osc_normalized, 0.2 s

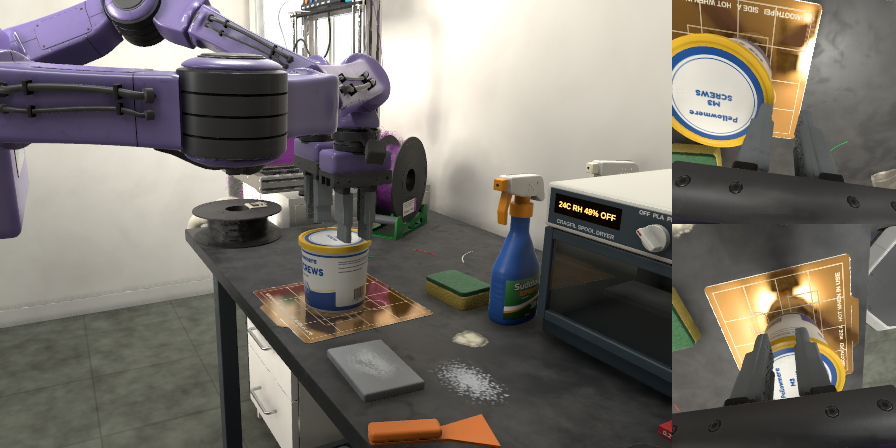R 563 -167 135, 0 0 -100, -100 0 0, 24. L 562 -36 135, 0 0 -100, 0 100 0, 24. Camera 179 -894 369, 42 87 -26, 90 -44 0

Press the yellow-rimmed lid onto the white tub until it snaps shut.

[-0.024, -0.062, 0.201, 0.000, 0.000, 0.000, -0.36, -0.026, 0.072, 0.201, -0.005, 0.001, -0.002, -0.36]
